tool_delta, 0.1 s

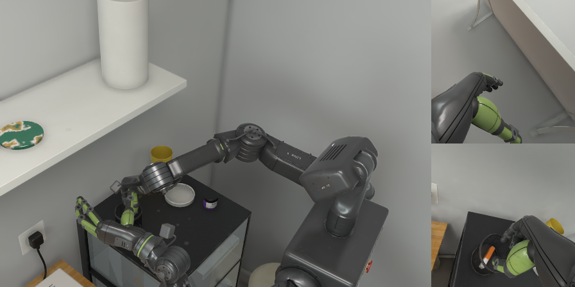R -160 1029 1003, -11 99 -6, -49 -1 87, 19, tips 16 23 124, 15 71 125, 7 43 73, -10 40 65, -22 40 59. L -185 825 829, -37 -17 91, 92 7 38, 96, tips 15 12 123, 21 -106 124, 4 -106 125, -13 -107 122, -28 -104 102. Camera 2011, 5 61 79, 100 -9 0

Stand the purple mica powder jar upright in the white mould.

R486499482499503504513t500486500i500513500m500500500r500500500l501499501 L500500500500500500500
